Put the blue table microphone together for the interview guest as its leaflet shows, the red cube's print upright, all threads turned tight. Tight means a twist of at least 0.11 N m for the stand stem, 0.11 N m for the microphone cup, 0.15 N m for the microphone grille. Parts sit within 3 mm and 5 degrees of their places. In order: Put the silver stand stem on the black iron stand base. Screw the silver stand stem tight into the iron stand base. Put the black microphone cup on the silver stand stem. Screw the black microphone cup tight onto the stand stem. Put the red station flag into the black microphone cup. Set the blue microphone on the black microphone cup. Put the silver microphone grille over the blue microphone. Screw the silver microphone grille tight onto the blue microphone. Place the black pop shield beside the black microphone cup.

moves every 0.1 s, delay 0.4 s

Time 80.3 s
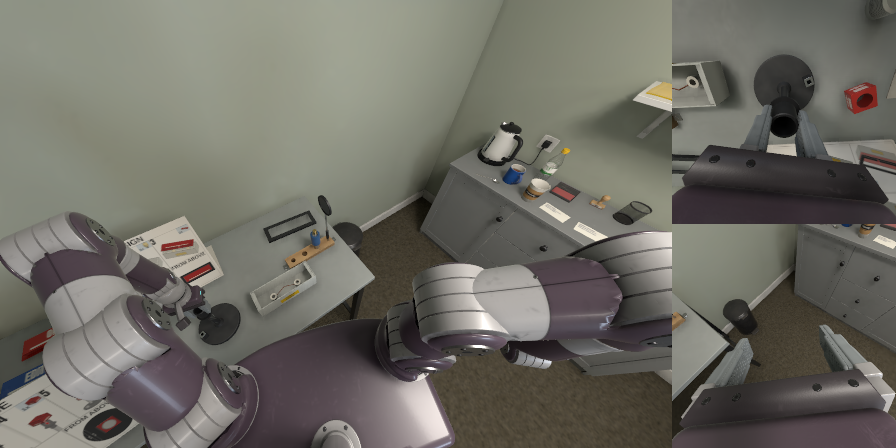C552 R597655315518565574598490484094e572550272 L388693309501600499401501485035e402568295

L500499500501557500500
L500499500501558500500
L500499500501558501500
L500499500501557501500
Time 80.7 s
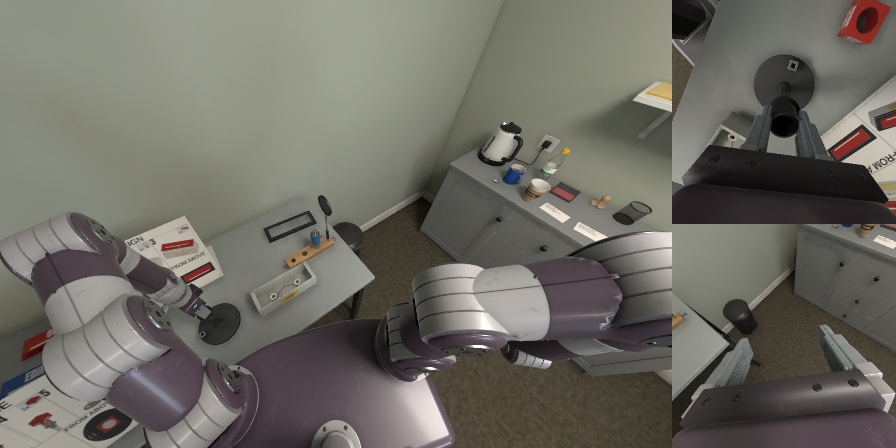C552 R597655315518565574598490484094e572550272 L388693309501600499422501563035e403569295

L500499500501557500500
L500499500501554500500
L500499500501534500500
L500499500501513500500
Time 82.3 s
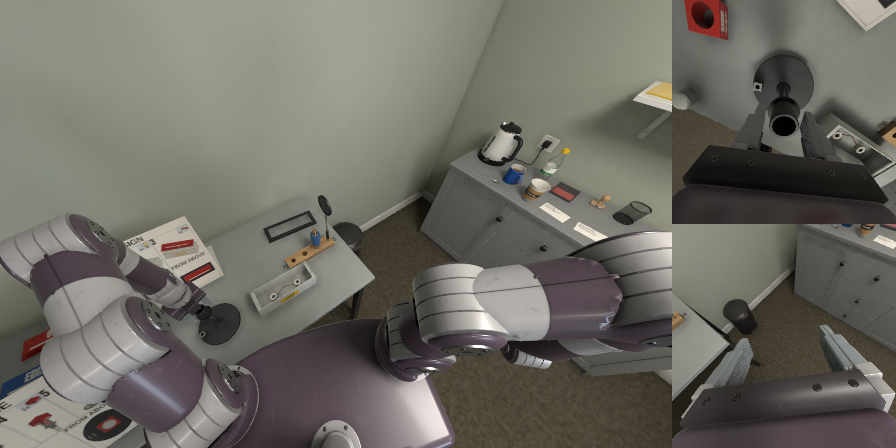C552 R597655315518565574598490484094e572550272 L388693309500600500549499587050e403569294

L499500500500442500500
L500500500500443500500
L501499500500443499500
L500499500501442499500
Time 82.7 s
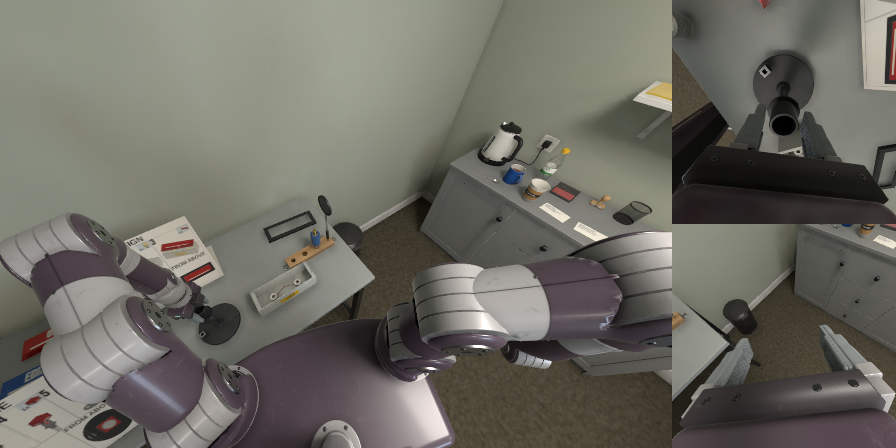C552 R597655315518565574598490484094e572550272 L388693309501600500472500596050e403569294

L500499500500442500500
L500500499500443500500
L500500499500443499500
L500500499500442499500
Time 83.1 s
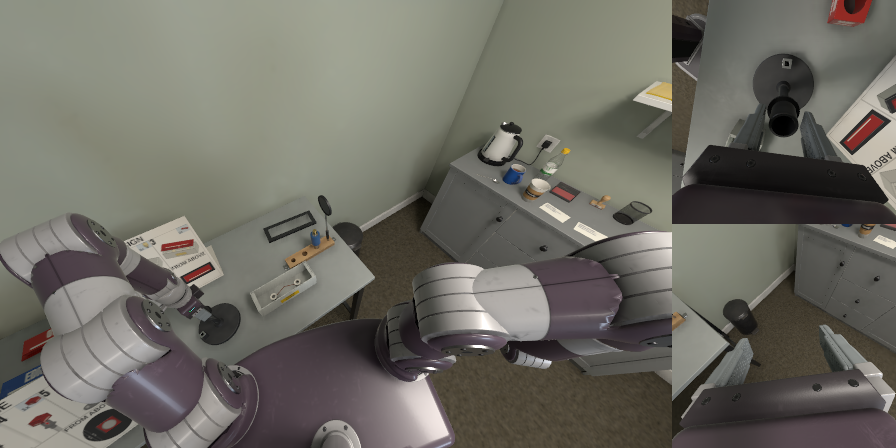C552 R597655315518565574598490484094e572550272 L388693309501600500410501544050e403569294

L500499500500442499500
L501499500500443500500
L500499500500443500500
L500500499501442500500
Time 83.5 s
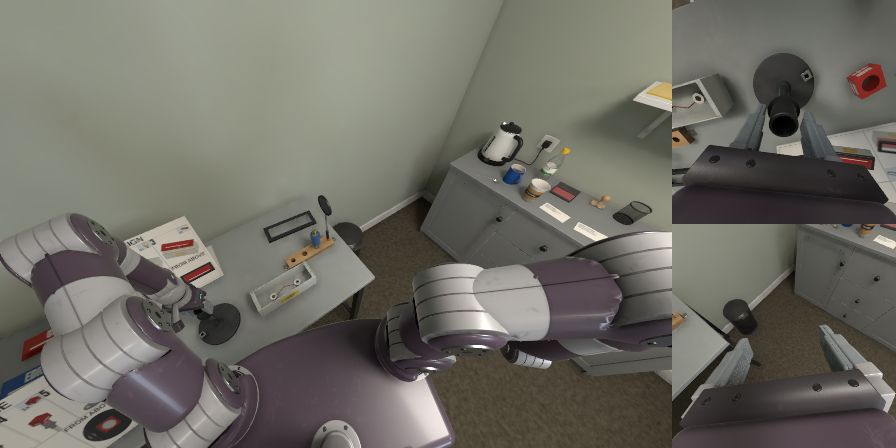C552 R597655315518565574598490484094e572550272 L388693309501600500407501463050e402569294

L500500499501442499500
L500499499501442499500
L500499500500443500500
L500500500500443500500
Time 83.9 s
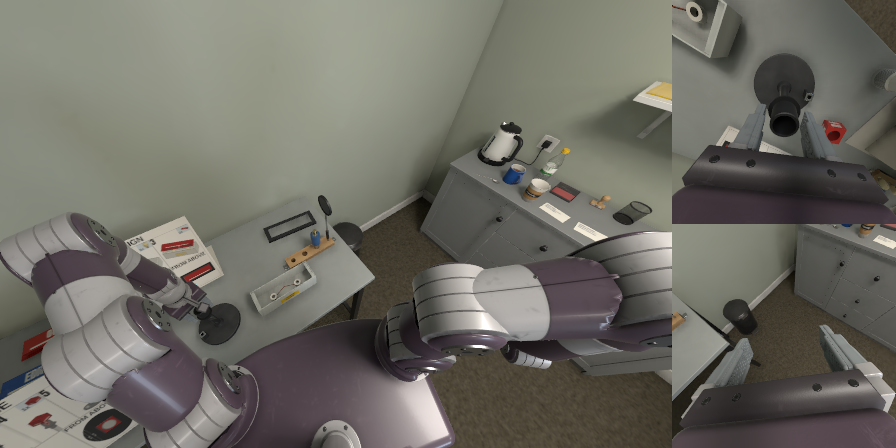C552 R597655315518565574598490484094e572550272 L388693309500600500465500406050e403569294

L500500500500443499500
L500499500501442499500
L500499500500442500500
L500499500500443500500
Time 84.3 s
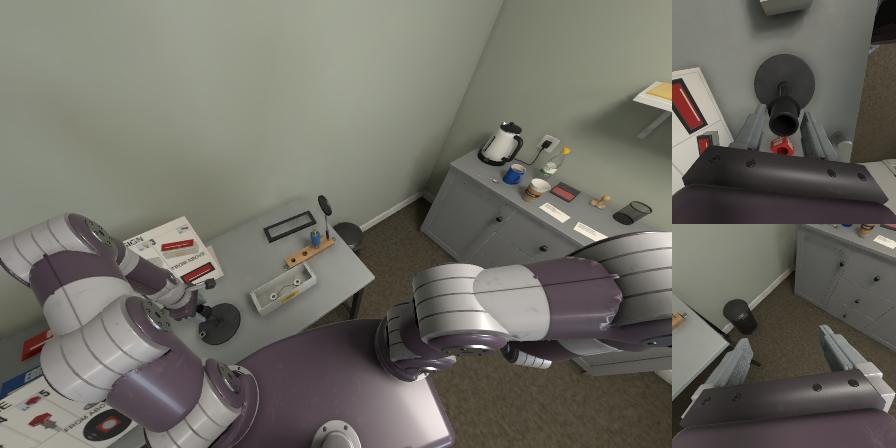C552 R597655315518565574598490484094e572550272 L388693309500600500546500411050e403568294

L500500500500443500500
L500500499500443500500
L500500499500446500500
L500499500501465500500
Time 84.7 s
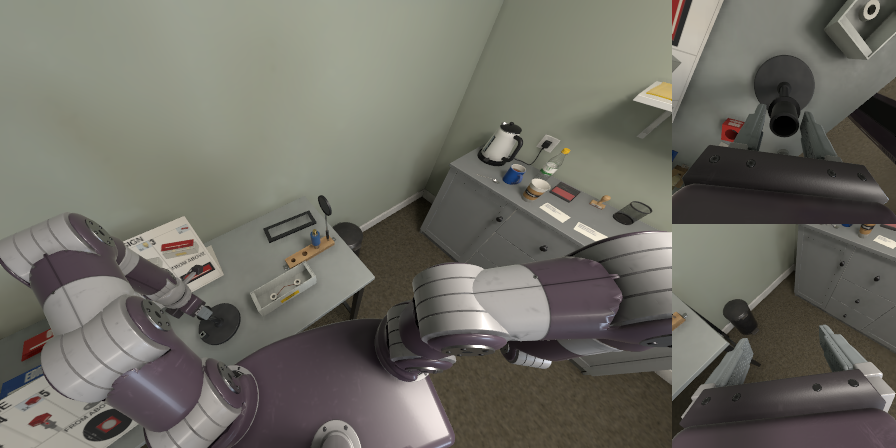C552 R597655315518565574598490484094e572550272 L388693309500600500597500475050e402568294

L500499500
L500499500500498500500
L500500500500500500460
L500500500500501500460
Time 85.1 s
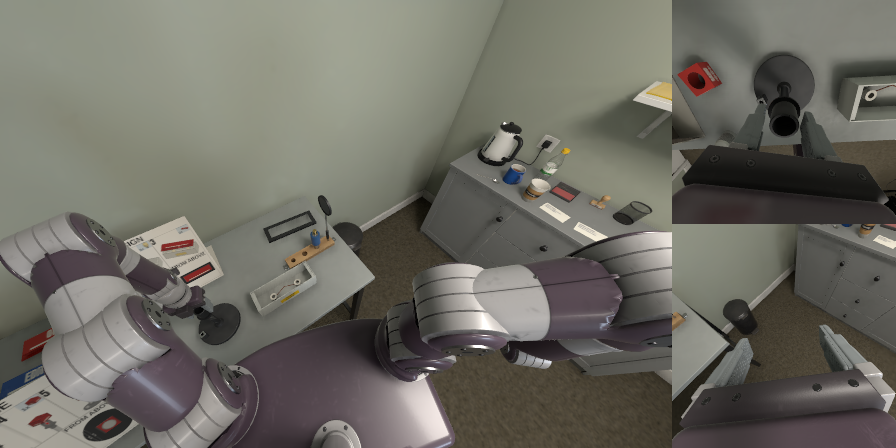C552 R597655315518565574598490484094e572550272 L388693309500600500586500550050e402568294

L500500499500501500465
hold
L500500499500504500500
L500500499499523500500
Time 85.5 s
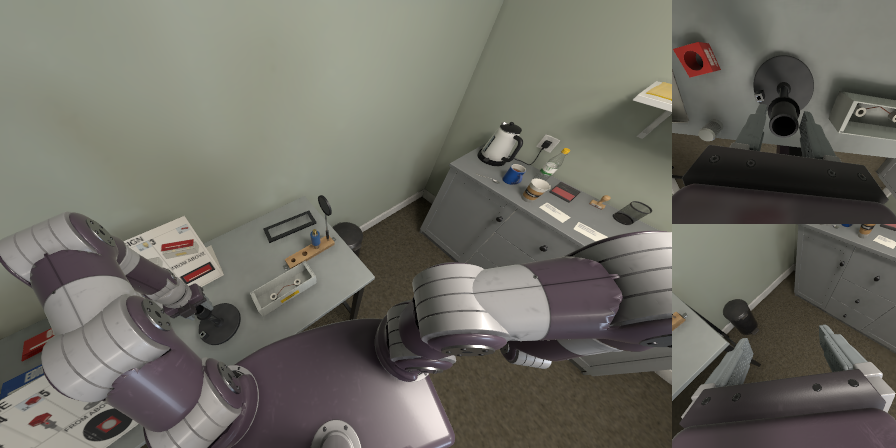C552 R597655315518565574598490484094e572550272 L388693309500600501584499555035e402568294

L500500499499544500500
L500500499500555501500
L500500499500557501500
L500500499500558501500
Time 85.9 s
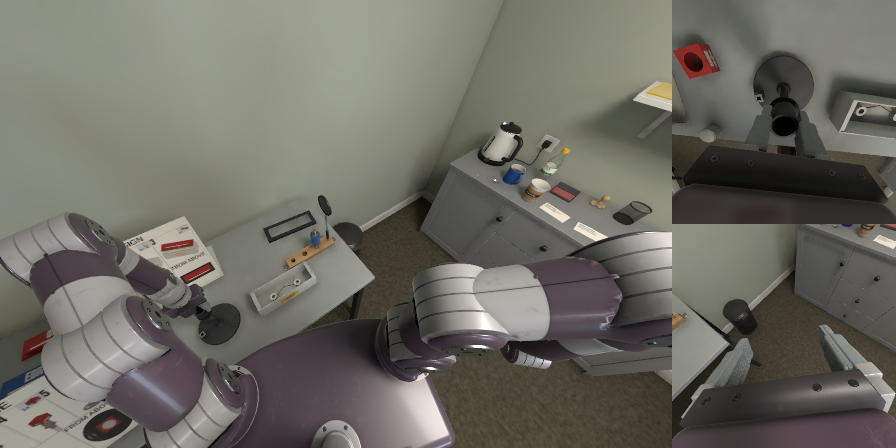C552 R597655315518565574598490484094e572550272 L388693309500600501587499549034e402568294

L499500499500558501500
L499500499500558501500
L499500499500557502500
L499500500500557502500
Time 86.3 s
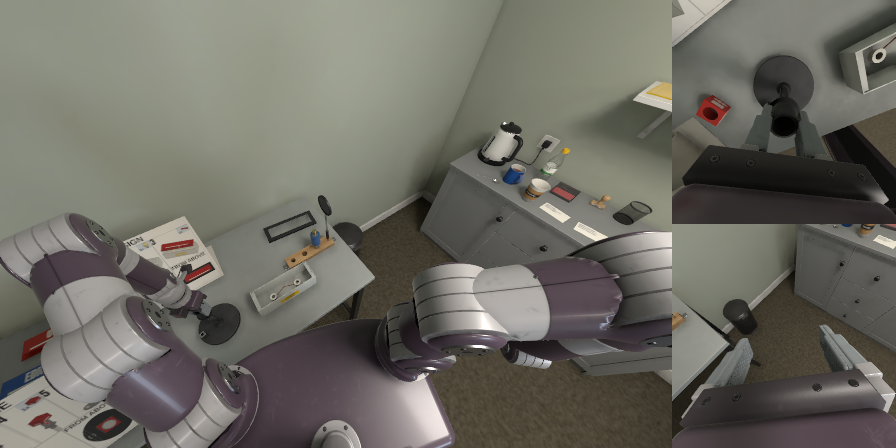C552 R597655315518565574598490484094e572550272 L388693309501600501596499474034e402569294

L499500500500558501500
L499500500501558501500
L499500500501557501500
L499500500500557501500
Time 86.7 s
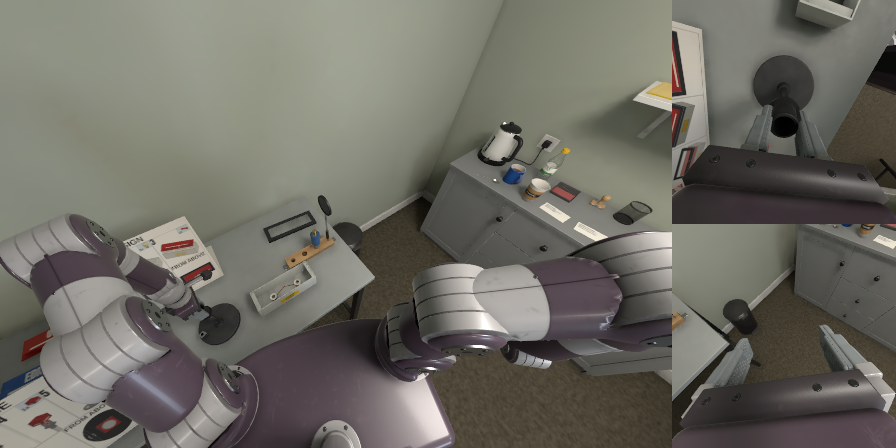C552 R597655315518565574598490484094e572550272 L388693309501600500545500411034e403569294

L499500500500557501500
L499500500501558501500
L499500501501558501500
L499500501500558501500
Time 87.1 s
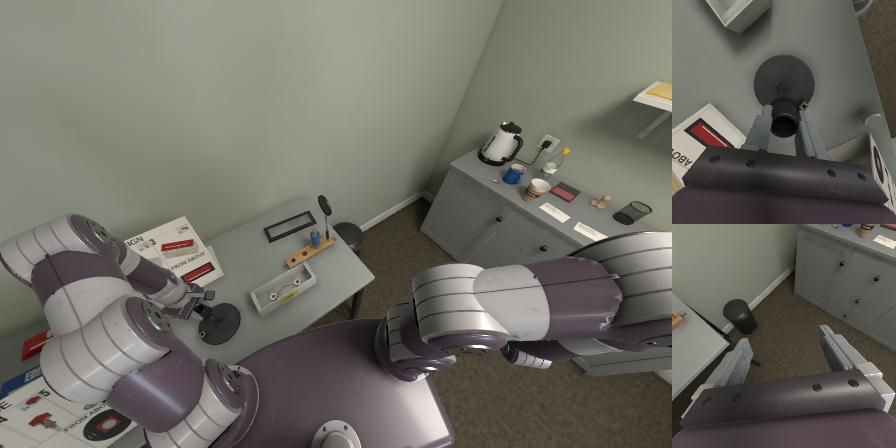C552 R597655315518565574598490484094e572550272 L388693309501600500464500407034e403569294

L499500501501558501500
L499500501501557501500
L500500501501557501500
L500500501501558501500
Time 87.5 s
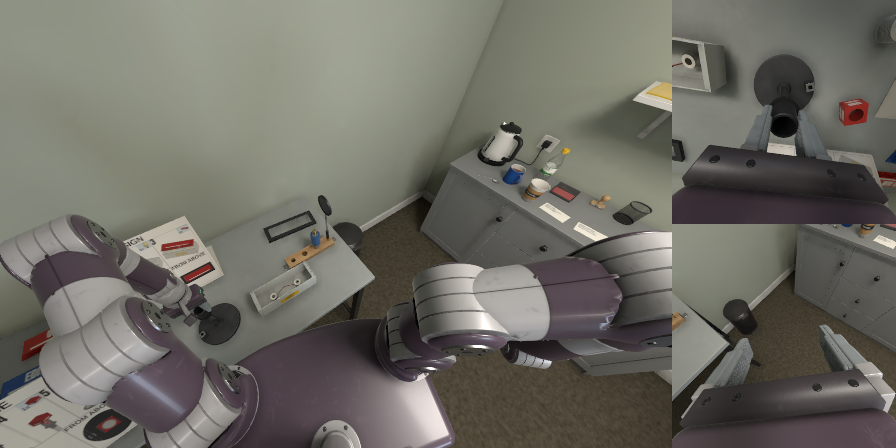C552 R597655315518565574598490484094e572550272 L388693309501600500407501464034e403569294

L500500501501558501500
L500500501501557501500
L500500501501557501500
L500500501501558501500
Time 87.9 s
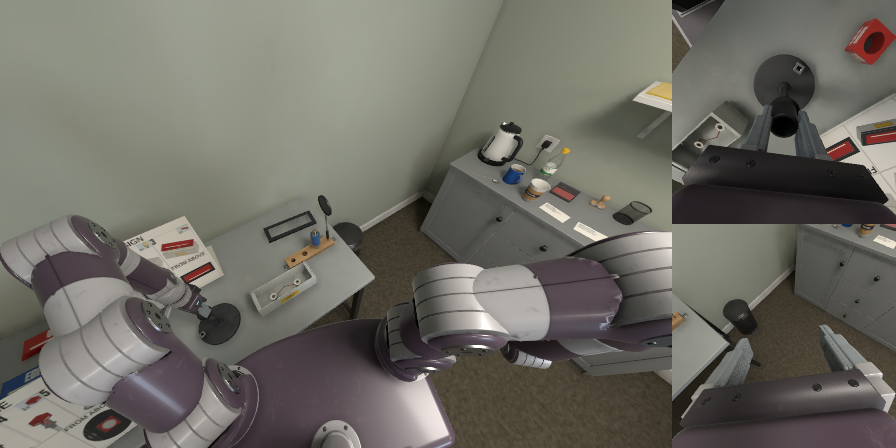C552 R597655315518565574598490484094e572550272 L388693309501600500411501545034e403569294

L500500501501558501500
L500500500501557501500
L500500500501553501500
L500500500501534500500
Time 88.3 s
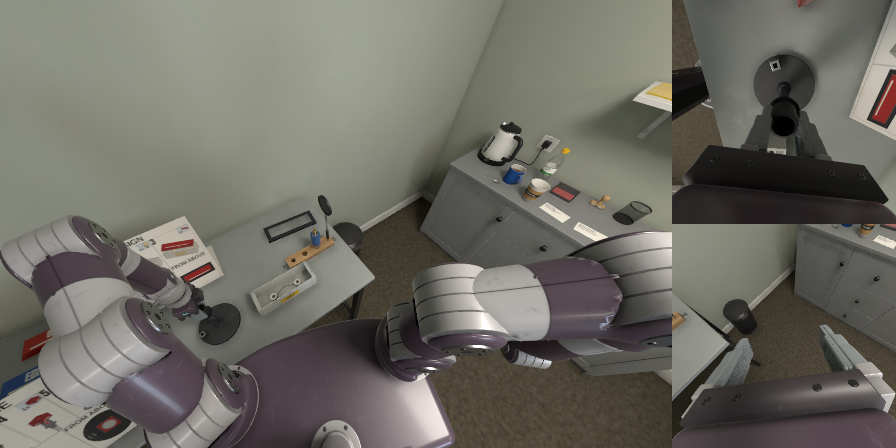C552 R597655315518565574598490484094e572550272 L388693309501600499474501596034e403569294

L500500500501514500500
hold
hold
L500500500501499500516
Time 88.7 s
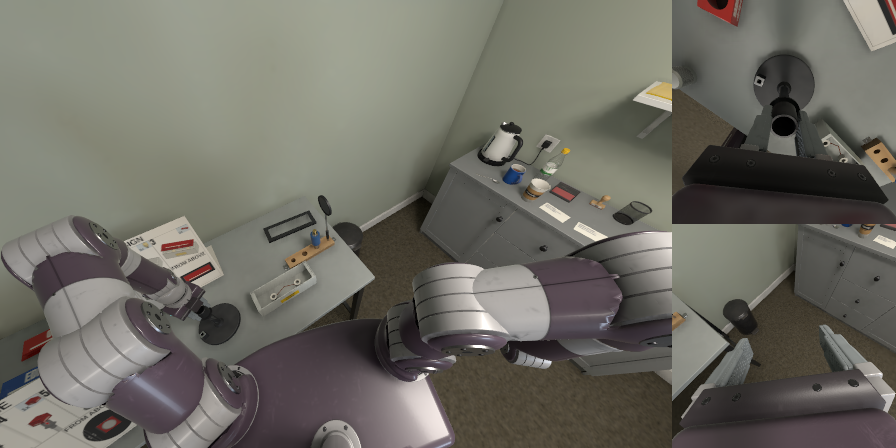C552 R597655315518565574598490484094e572550272 L388693309501600499549500587034e403569293

hold
hold
hold
L501499500500497500500
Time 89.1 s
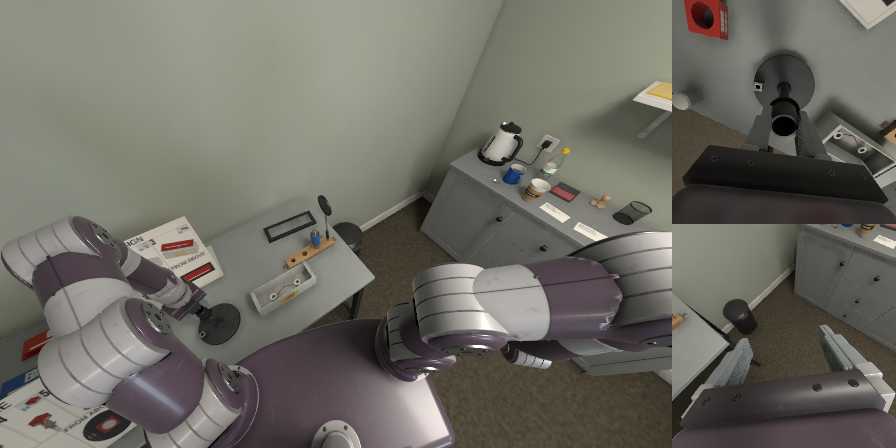C552 R597655315518565574598490484094e572550272 L388693309501600499554500584035e403569293

L501499500500479500500
L500499500500459500500
L500500499501449500500
L500500499500447500500
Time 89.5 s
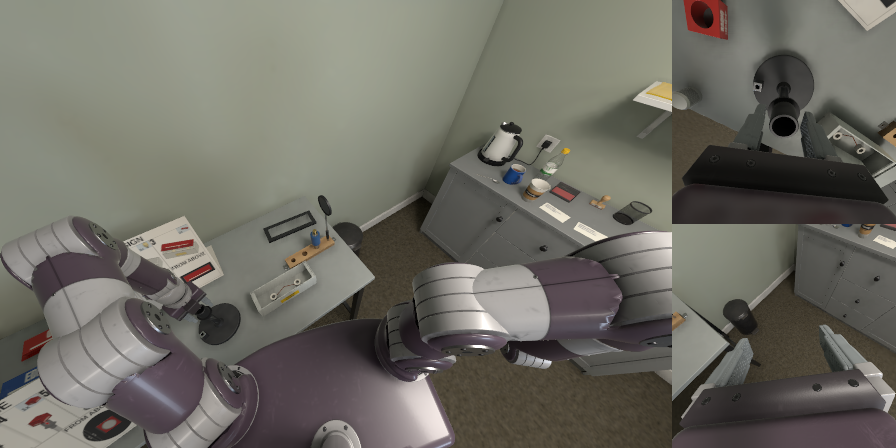C552 R597655315518565574598490484094e572550272 L388693309501600500553500585050e403569293

L500499499500447500500
L500499500500447499500
L500500500500447499500
L500500500500447500500
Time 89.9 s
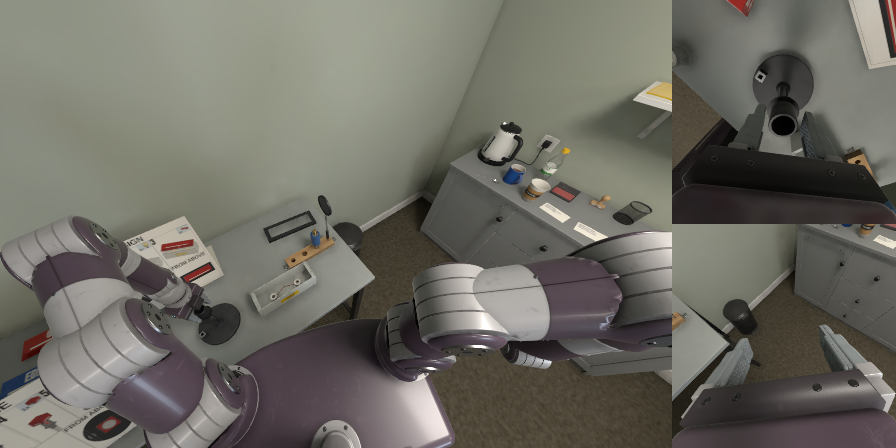C552 R597655315518565574598490484094e572550272 L388693309500600501498499600050e403569293

L500499500500447500500
L500499500500447500500
L500500500500447499500
L500500500501447499500
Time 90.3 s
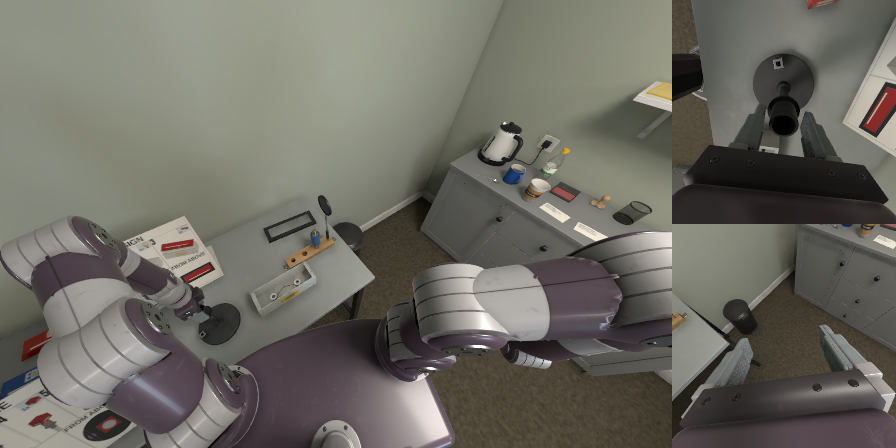C552 R597655315518565574598490484094e572550272 L388693309501600500429500570050e403569293

L500499499501447500500
L500499499500451500500
L500499500500469499500
L500500500500488499500
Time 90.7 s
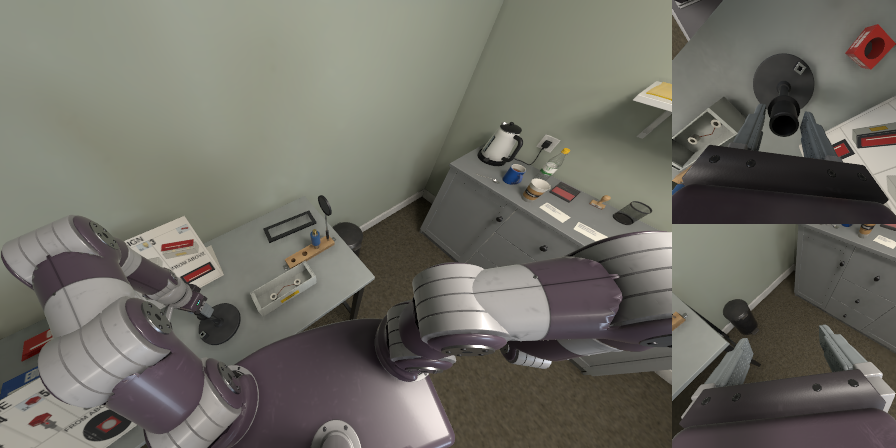C552 R597655315518565574598490484094e572550272 L388693309501600500400501500050e403569293

L500500500500498500500
L500500500500500500493
hold
L500499499500501500493
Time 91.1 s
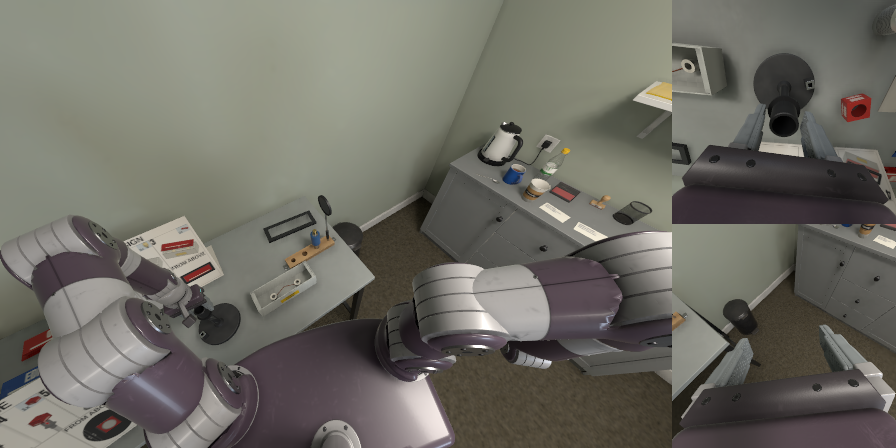C552 R597655315518565574598490484094e572550272 L388693309501600500415501447050e403569293

hold
L500499499500500500493
L500500500
L500500500500503500500
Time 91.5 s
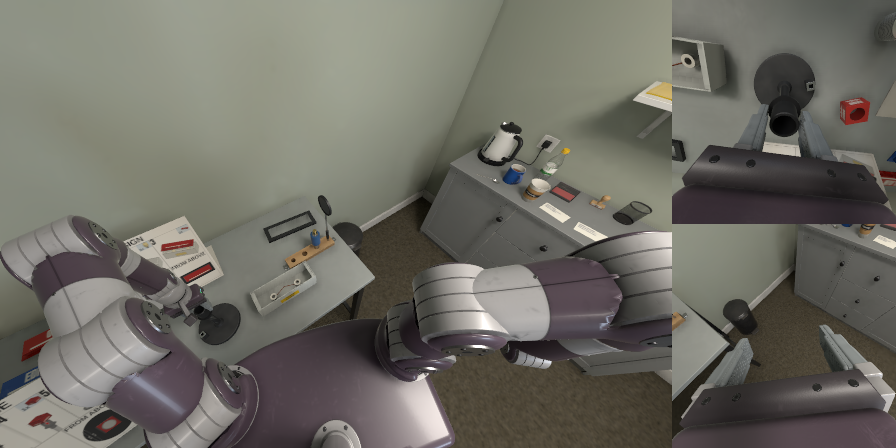C552 R597655315518565574598490484094e572550272 L388693309501600500416501446036e403569293

L500500500500521501500
L500500500500541501493
L500500500500551500504
L500500500500553501500
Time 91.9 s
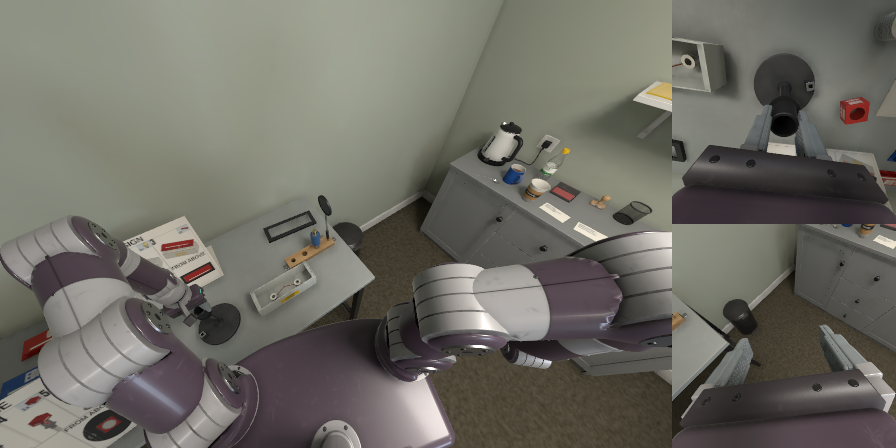C552 R597655315518565574598490484094e572550272 L388693309501600500415501447034e403569293

L500500500500553501500
L499500500500553501500
L499500500500553501500
L499500500500553501500
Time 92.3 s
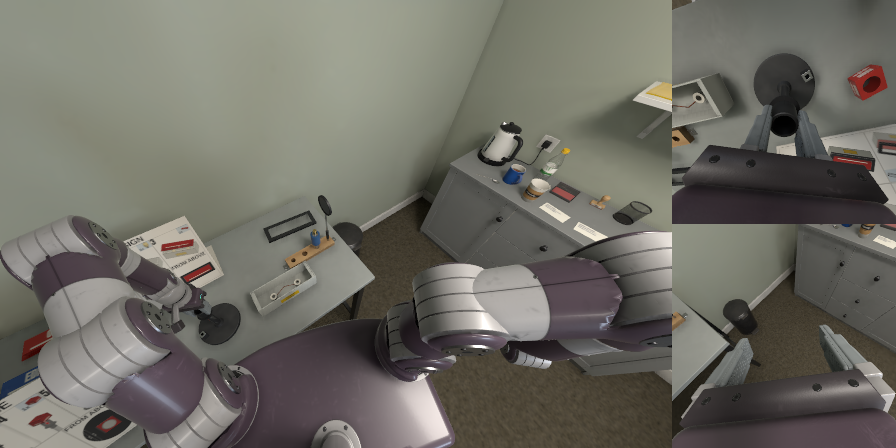C552 R597655315518565574598490484094e572550272 L388693309501600500400501502034e403569293

L499500500501553501500
L499500500501553501500
L499500500501554502500
L500500500501554502500
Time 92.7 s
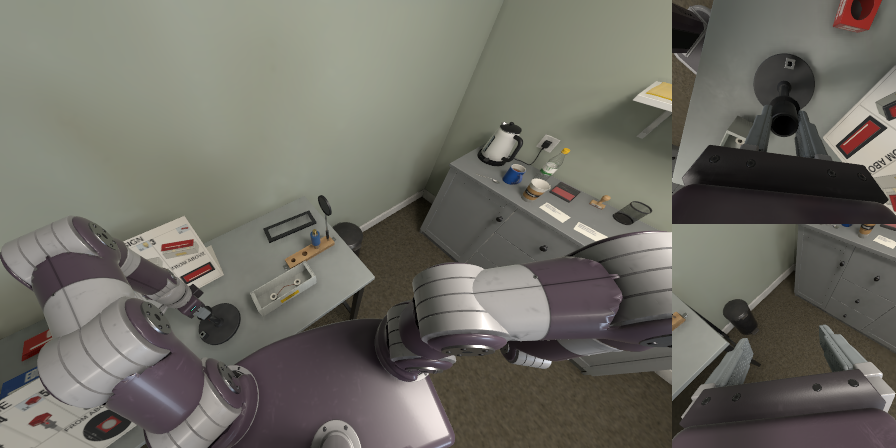C552 R597655315518565574598490484094e572550272 L388693309501600500429501571034e403569293

L499500500500555501504
L499500500500551500500
L500500500501533500500
hold
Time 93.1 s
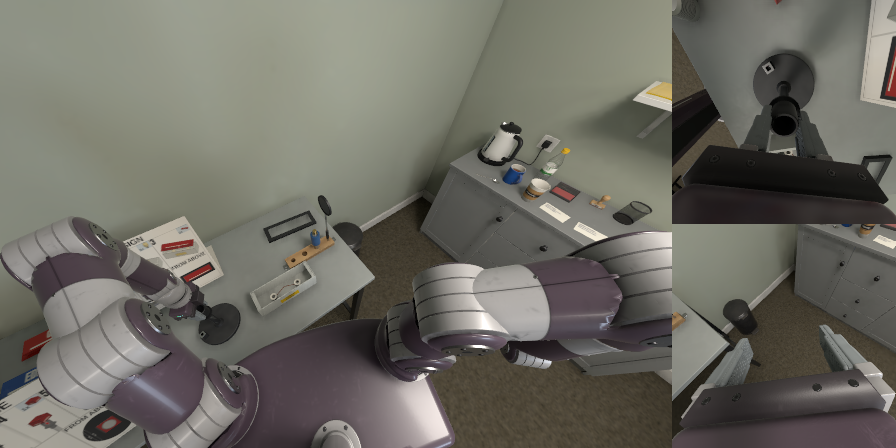C552 R597655315518565574598490484094e572550272 L388693309500600500498500600036e403569293

hold
L501500500500501500500
hold
hold
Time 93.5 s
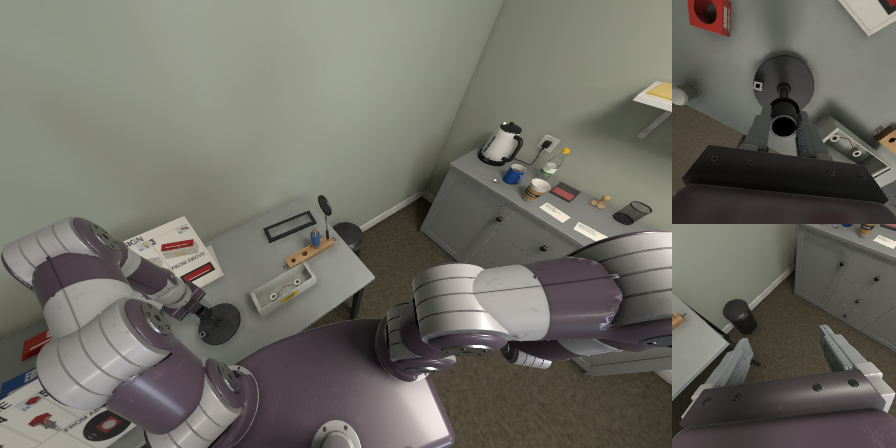C552 R597655315518565574598490484094e572550272 L388693309500600500552500585036e404570293

L500500499500500500515
hold
hold
L500499500
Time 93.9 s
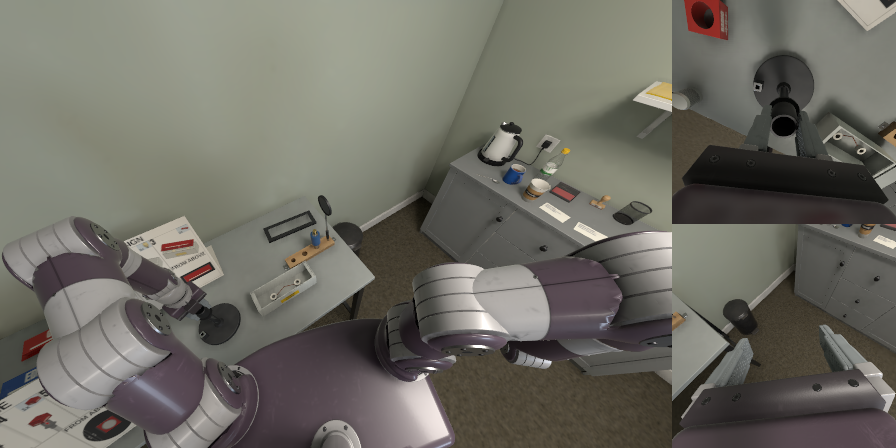C552 R597655315518565574598490484094e572550272 L388693309500600500553500585035e404570293

hold
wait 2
L500489500
L500477499
L500465499500499500500
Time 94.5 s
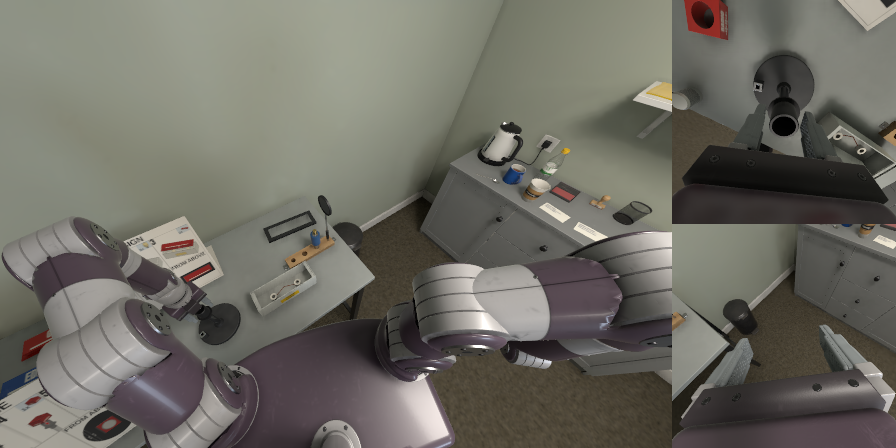C552 R597655315518565574598490484094e572550272 L388693309500600500553500585050e404570293

L500461498500496499526
L498469496500481495500
L496482493500465491500
L494493493499456490500
L493499493498455489500
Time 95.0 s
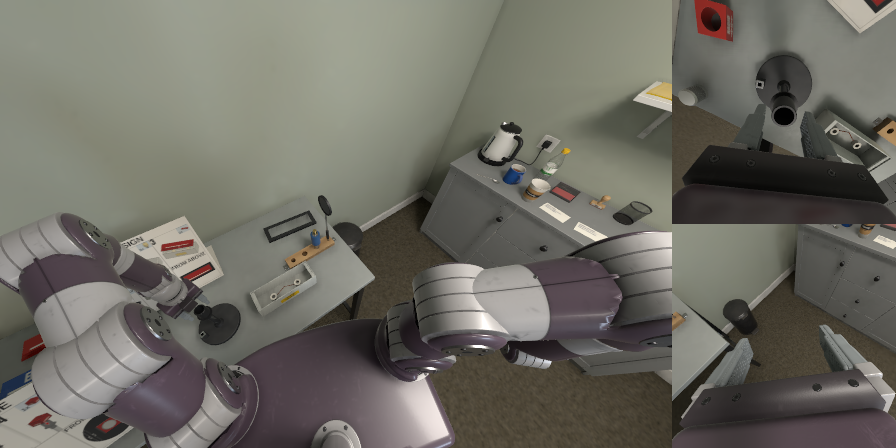C552 R597655315518565574598490484094e572550272 L388683309500600500552500585050e408560288

L493502493498455489500
L494503494498455489500
L495503494497456489500
L494503494497456489500
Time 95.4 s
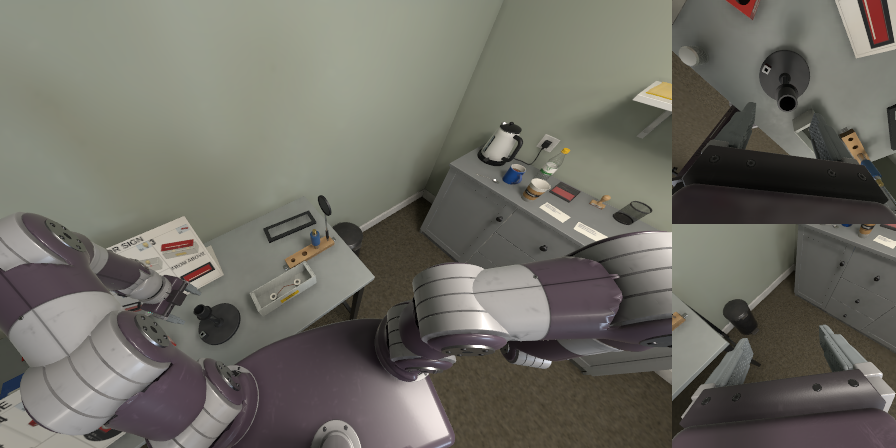C552 R597655315518565574598490484094e572550272 L386676307511599503505497600076e405558284

L493503494497456489500
L493502495497457489500
L493502495497457488500
L493502495497457487500
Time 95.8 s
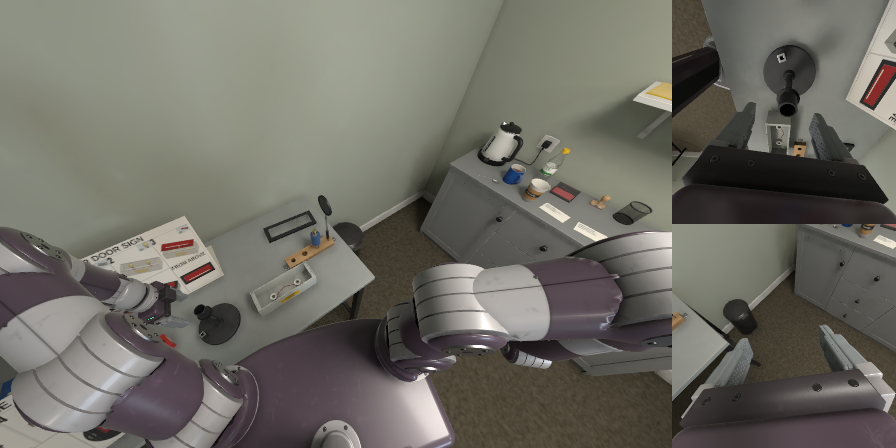C552 R597655315518565574598490484094e572550272 L383677305523597510443505582076e398561280

L493502494497457486500
L493502495497457486500
L492504495496458486500
L492505495497458486500
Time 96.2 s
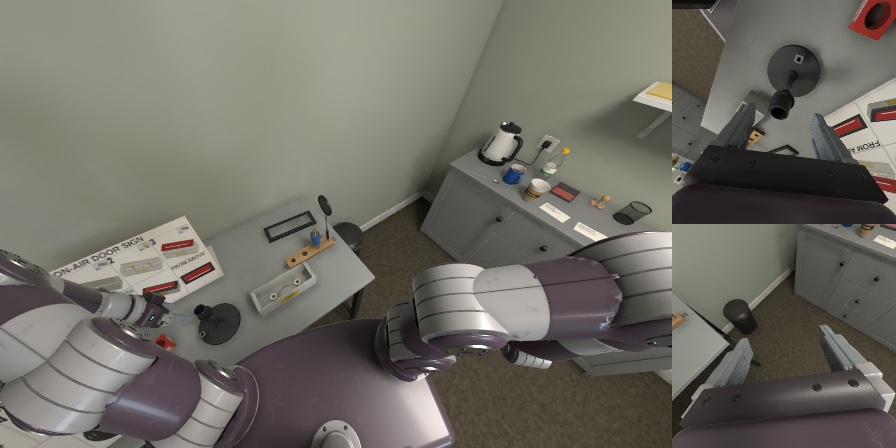C552 R597655315518565574598490484094e572550272 L380679303529593522407521531076e393564275

L492506495497459485500
L492507495498459485500
L491508496498459485500
L491510495499459484500
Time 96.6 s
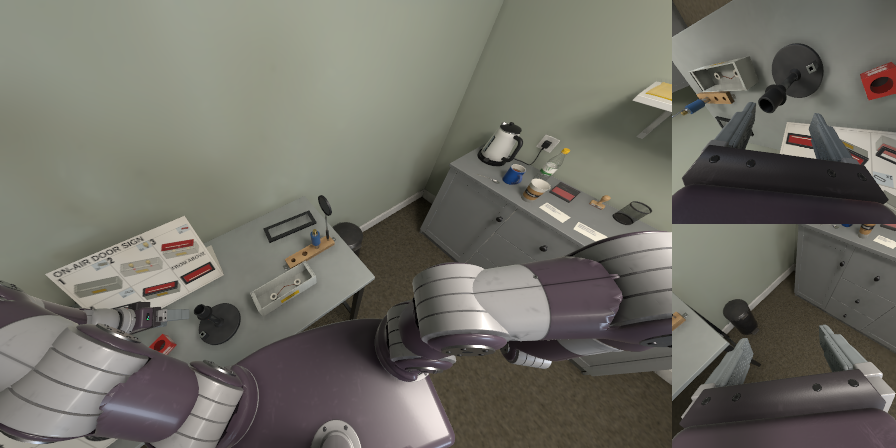C552 R597655315518565574598490484094e572550272 L377680301529589536413540471076e388566269

Re499500500 L491511495499459484500e488511488
L490512495500460484500
L489513495500460484500
L490514495501461485500
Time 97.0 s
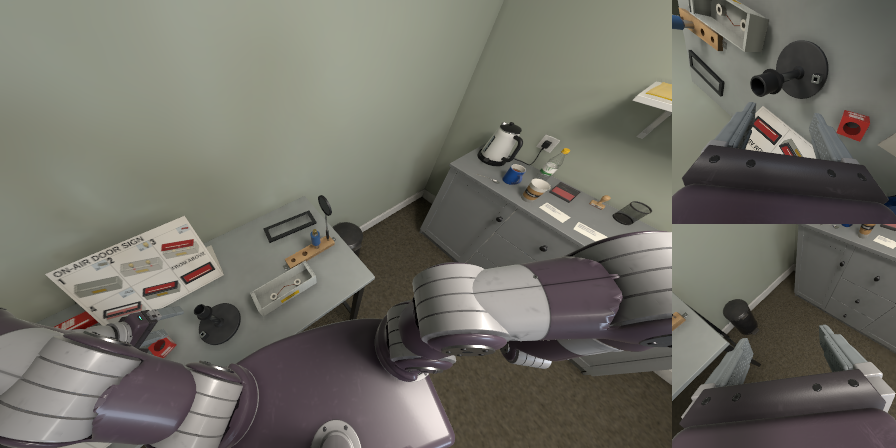C552 R597655315518565574598490484094e572550272 L373683299523584549456554428076e384571264

L490514495502461485500
L490514494502461485500
L490514494503461484500
L490514494504461485500
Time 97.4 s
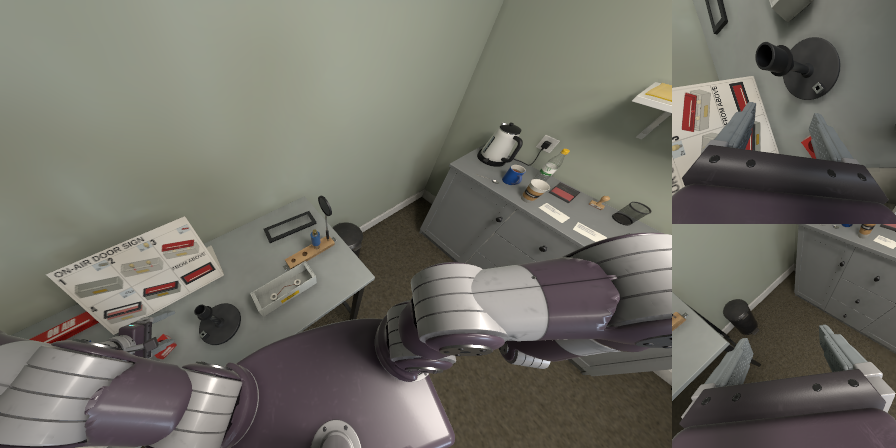C552 R597655315518565574598490484094e572551272 L369690297511580559516557419076e380577259

L489514494504462486500
L489514494505462486500
L489514494506463486500
Re499500500 L490514493506463487500e494515503
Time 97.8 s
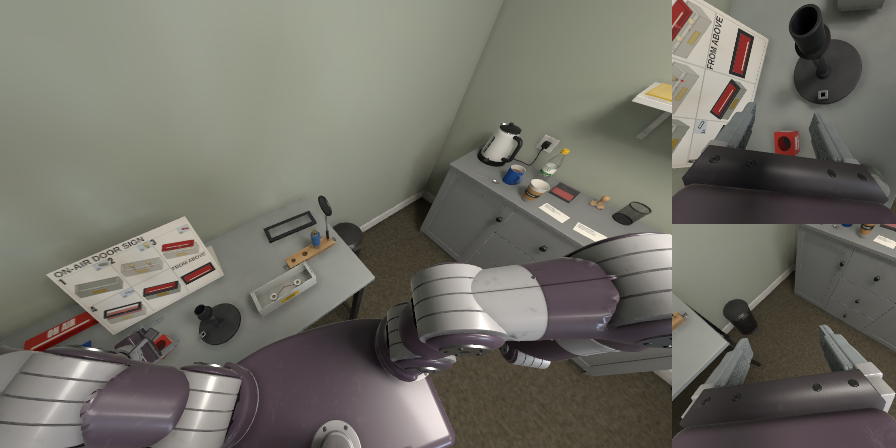C552 R597655315518565574598490484094e572551272 L365696294494577563569549446076e378583256

L490514493506463488500
L489514493507463488500
L490514493508463489500
L490514493508464490500
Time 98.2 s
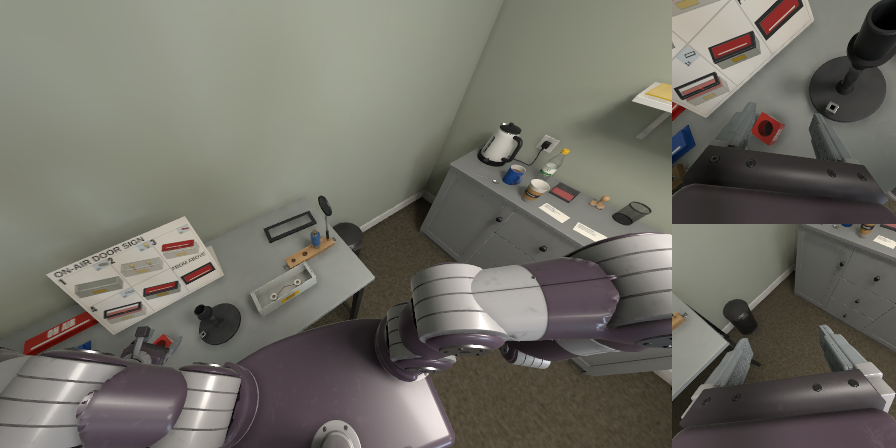C552 R597655315518565574598490484094e572551272 L360702291476576561594533496076e376589256

L492513493507467492500e507513512
Re502500500 L493511494506471493500e513510512
L494507496505478495500e513507509
Re503499500 L496503498504485497500e510504507
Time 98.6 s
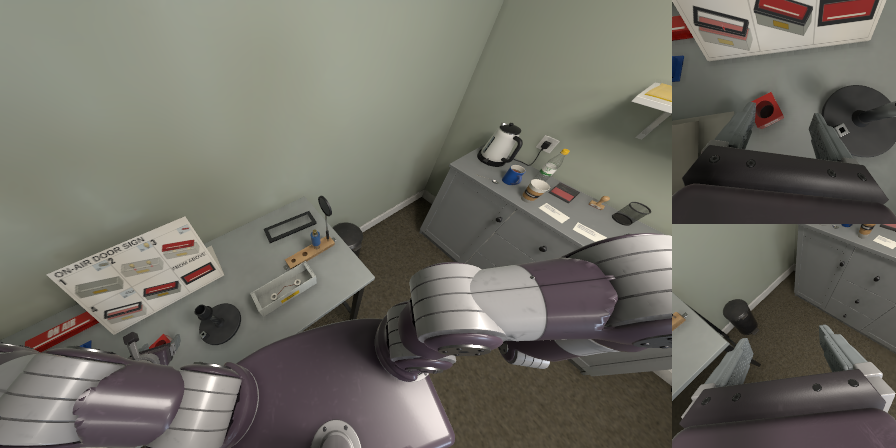C552 R597656315518565574598490484094e572551272 L356709288459576551586514549076e376596259

L499502499502492498500
hold
hold
hold
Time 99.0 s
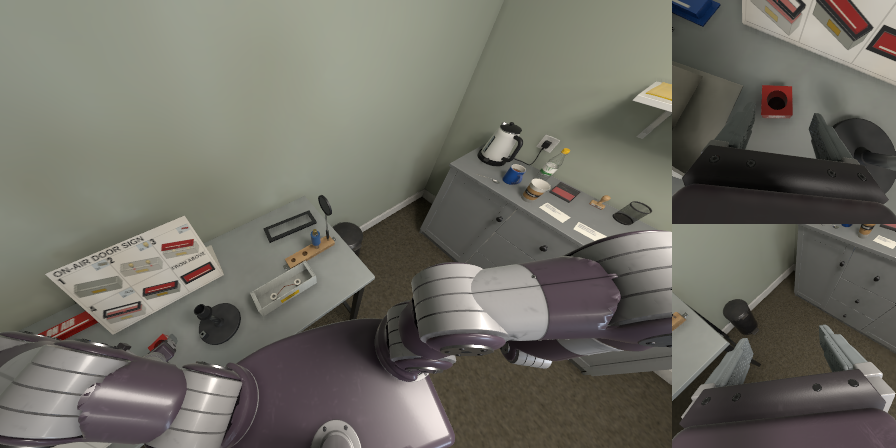C552 R597654315518565574598490484094e572550272 L353712285449576540562500578076e380599262

hold
hold
hold
hold
